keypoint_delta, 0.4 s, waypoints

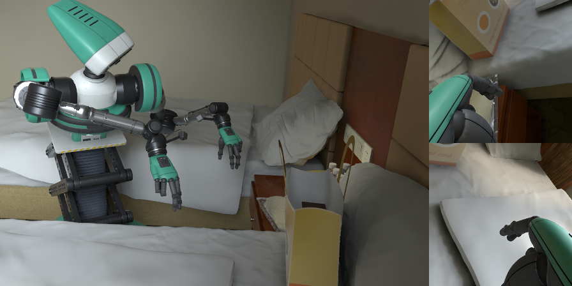R -109 622 1206, 0 100 0, 50 0 -87, 96, tips 15 -12 123, 23 106 124, 6 106 125, -10 40 67, -22 39 60. L 86 652 1609, 2 100 -1, -51 2 86, 94, tips 15 9 124, 23 -99 126, 6 -103 125, -10 -40 66, -21 -39 60. Camera 819, 2 34 94, 100 -5 0

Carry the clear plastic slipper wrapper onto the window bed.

R499500500t500500500i499500500m499500500r500500499l500500500 L506532531546508436520483514t500479500i501519500m500521500r500500500l500500500
